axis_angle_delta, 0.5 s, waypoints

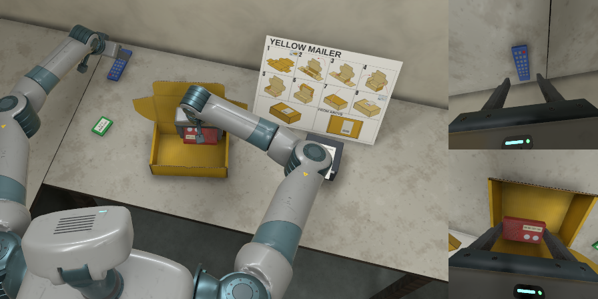R 640 -37 89, 16 2 -99, -13 99 0, 107. L 914 324 74, 50 -7 -87, 14 99 0, 74. Base. Camera -73 -227 1396, 46 7 -89, 17 -99 1

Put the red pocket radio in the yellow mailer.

right position: 0.5 0.0 -7.0; rotation: 0.10 -0.77 -0.63 0.8; gripper: 9.7
left position: 0.0 0.0 0.0; rotation: 0.92 0.37 -0.14 0.1
base: 0.0 0.0 0.0
